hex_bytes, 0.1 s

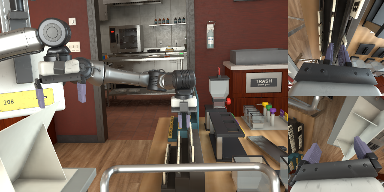R -223 151 761, 0 100 0, -89 0 -46, 94. L 141 333 1104, 0 100 0, 99 0 -12, 18. Base. Camera 508, -1 19 98, 100 5 0

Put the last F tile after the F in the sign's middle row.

8008008008008008000006E08117F1800800800CF3800800800
